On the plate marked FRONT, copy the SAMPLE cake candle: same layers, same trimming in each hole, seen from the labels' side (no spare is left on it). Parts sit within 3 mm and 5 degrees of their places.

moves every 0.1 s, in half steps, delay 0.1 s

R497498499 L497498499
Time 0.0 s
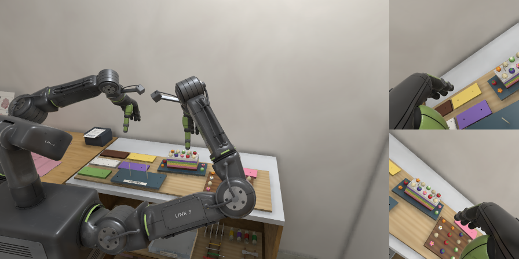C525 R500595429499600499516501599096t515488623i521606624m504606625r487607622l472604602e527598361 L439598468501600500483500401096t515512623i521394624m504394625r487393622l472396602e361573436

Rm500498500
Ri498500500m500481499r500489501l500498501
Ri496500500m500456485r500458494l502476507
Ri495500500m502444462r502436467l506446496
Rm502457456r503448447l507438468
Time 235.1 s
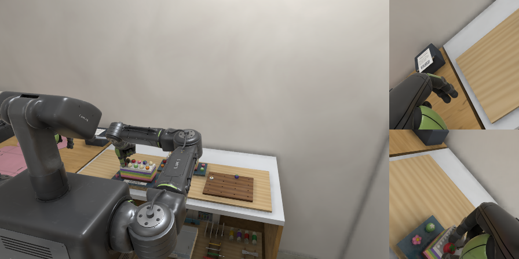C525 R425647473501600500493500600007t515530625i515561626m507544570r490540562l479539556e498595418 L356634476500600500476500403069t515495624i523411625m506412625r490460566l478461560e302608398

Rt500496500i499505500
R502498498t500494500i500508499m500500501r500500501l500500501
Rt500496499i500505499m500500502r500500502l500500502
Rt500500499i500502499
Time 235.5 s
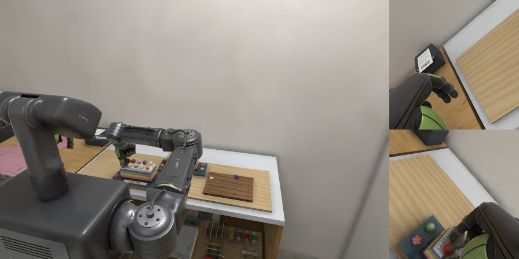C525 R425647473501600500493500600014t515526625i515567626m507544571r490540563l479539557e498595418 L356634476500600500476500403069t515495624i523411625m506412625r490460566l478461560e302608398

Ri500499500m500500502r500500502l500500502
Rm500500502r500500502
Ri500499500
hold
Rl501500501
hold
R502486498
R502466498
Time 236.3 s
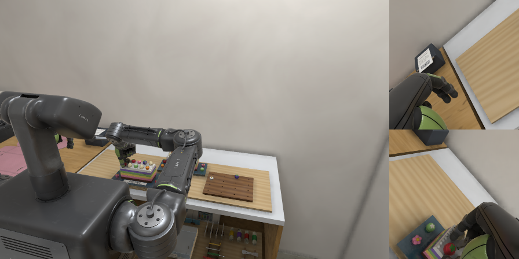C525 R425647473501600500493500600013t515527624i515567625m507543574r490540566l479539560e498595418 L356634476500600500476500403069t515495624i523411625m506412625r490460566l478461560e302608398

R507446494t500487500i500513500
R518436490500502500500t500486500i500514500
R543442480500506500500e531464485
R574464467500512500500t500495500e562470476
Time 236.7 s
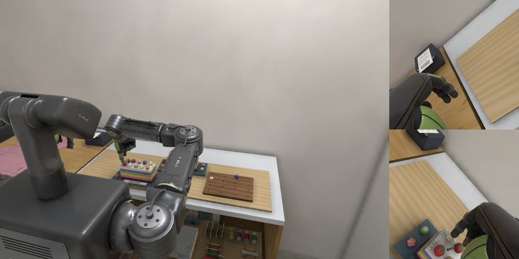C525 R427636471500600500494500600029t515516624i515578626m507544574r490540566l479539560e501589416 L356634476500600500476500403069t515495624i523411625m506412625r490460566l478461560e302608398

R597480457500516500500
R604488454500516500500
R604490454500516500500
R602492454498516500500e581492451
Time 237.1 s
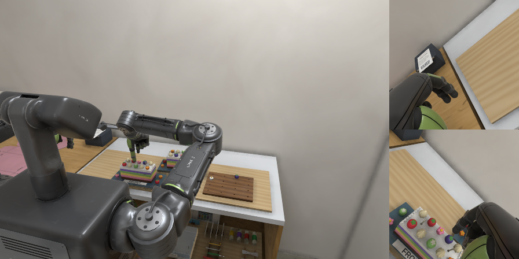C525 R445632463500600500503500600034t515513624i515580625m507544574r490540566l479539560e515587410 L356634476500600500476500403069t515495624i523411625m506412625r490460566l478461560e302608398

R602492452498516498500
R604490452500516498500
R600490455500516500500
R595492458498514500500
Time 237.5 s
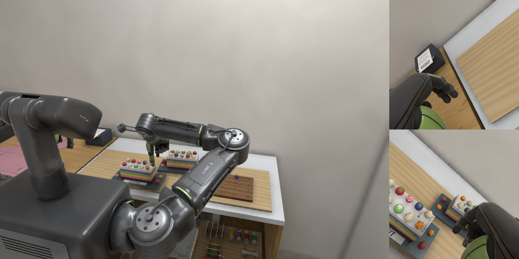C525 R467630453500600500516500599034t515513624i515580625m507544574r490540566l479539560e533586398 L356634476500600500476500403069t515495624i523411625m506412625r490460566l478461560e301608398

R576494466498512498500
R550494478500508498500
R526496488
R509498494
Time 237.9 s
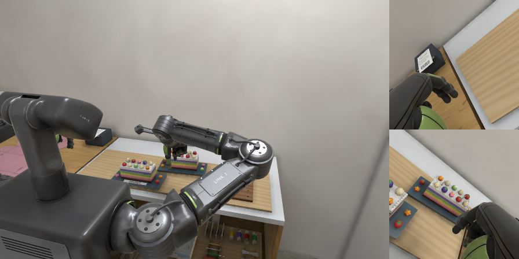C525 R483629445500600500525500597034t515513624i515580625m507544574r490540566l479539560e545588385 L356634476500600500476500403069t515495624i523411625m506412625r490460566l478461560e302608398

hold
hold
hold
hold
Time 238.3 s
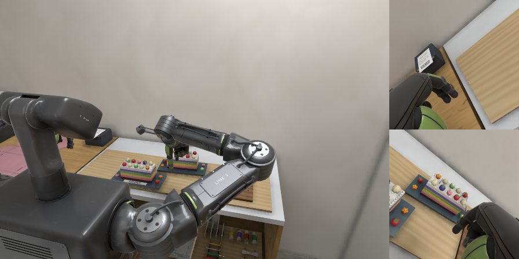C525 R484629445500600499524501597034t515513624i515580625m507544574r490540566l479539560e545588385 L356634476500600500476500403069t515495624i523411625m506412625r490460566l478461560e302608398

hold
hold
hold
hold
